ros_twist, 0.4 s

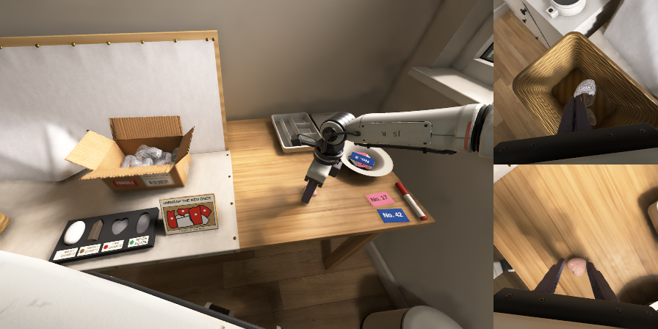R 528 -93 16, 1 0 -100, 95 -31 1, 58. L 67 856 142, 7 33 -94, 98 -21 0, 4. Base. Head 15 48. Camera 146 20 528, 65 17 -74, 26 -97 0

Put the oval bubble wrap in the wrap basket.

right_twist: {linear: {x: 0.001, y: 0.000, z: -0.001}, angular: {x: 0.00, y: 0.00, z: 0.00}}
right_gripper: {position: 0.050}
left_twist: {linear: {x: -0.004, y: 0.007, z: -0.013}, angular: {x: -0.01, y: 0.00, z: 0.00}}
left_gripper: {position: 0.034}
cmd_vel: {linear: {x: 0.000, y: 0.000}, angular: {z: 0.000}}
head: {pan: 0.00, tilt: 0.00}
